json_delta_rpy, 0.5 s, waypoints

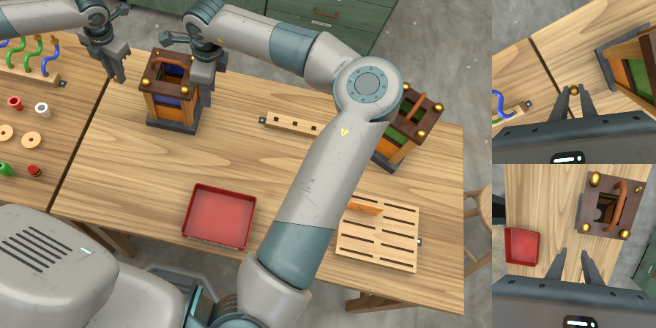R 599 -43 234, 1 0 -100, 100 4 1, 37. L 676 255 99, 0 0 -100, -28 -96 0, 24. Base. Camera 74 -196 1053, 41 2 -91, 22 -97 8

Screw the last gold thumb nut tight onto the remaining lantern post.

{"right": {"position": {"x": -46.0, "y": -163.4, "z": -34.1}, "rotation": {"roll": 0.0, "pitch": 0.5, "yaw": -1.1}, "grip": 0.27}, "left": {"position": {"x": 19.4, "y": -57.3, "z": 133.5}, "rotation": {"roll": 0.2, "pitch": 0.3, "yaw": 71.2}, "grip": 0.00}}
